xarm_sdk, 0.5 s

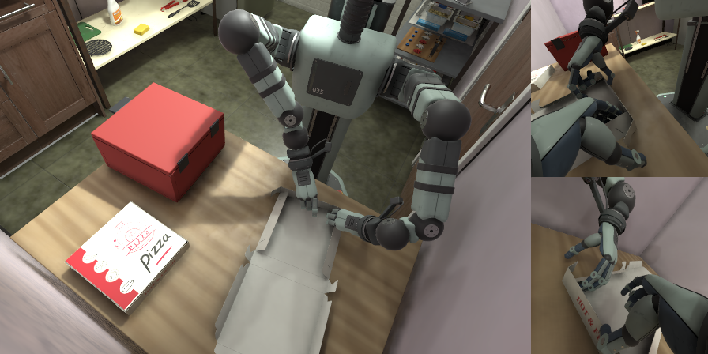R 439 63 42, 4 33 -94, 91 37 17, 37, tips 13 5 95, 12 74 97, 5 36 62, -8 34 56. L 432 168 25, -49 11 -86, 3 99 11, 68, tips 13 1 105, 18 -80 106, 3 -80 105, -11 -80 102. Base. Camera 939 41 800, -57 -14 -81, -35 93 8
right.set_servo_cartesian([439.0, 63.0, 41.5, 169.7, -16.5, 114.9])
right.set_gripper_position(394)
right.move_thumb(13.2, 5.3, 95.1)
right.move_index(12.4, 74.0, 96.7)
right.move_middle(4.9, 36.4, 62.4)
right.move_ring(-8.3, 33.7, 55.7)
left.set_servo_cartesian([432.0, 168.0, 25.2, 172.5, -29.4, -177.8])
left.set_gripper_position(720)
left.move_thumb(12.6, 1.2, 104.5)
left.move_index(17.6, -79.7, 105.7)
left.move_middle(3.4, -79.7, 105.3)
left.move_ring(-10.6, -79.5, 101.8)
base.move(0.0, 0.0, 0.0)

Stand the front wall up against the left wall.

right.set_servo_cartesian([440.2, 63.1, 40.3, 169.5, -16.4, 115.0])
right.set_gripper_position(381)
right.move_thumb(10.5, 6.2, 95.6)
right.move_index(12.7, 74.6, 96.4)
right.move_middle(4.9, 36.4, 62.5)
right.move_ring(-8.3, 33.7, 55.8)
left.set_servo_cartesian([431.2, 168.4, 19.7, 171.2, -30.0, -177.0])
left.set_gripper_position(609)
left.move_thumb(12.3, 1.8, 104.8)
left.move_index(18.6, -66.7, 106.7)
left.move_middle(2.4, -70.5, 106.3)
left.move_ring(-13.7, -82.8, 101.8)
base.move(0.0, 0.1, 0.0)
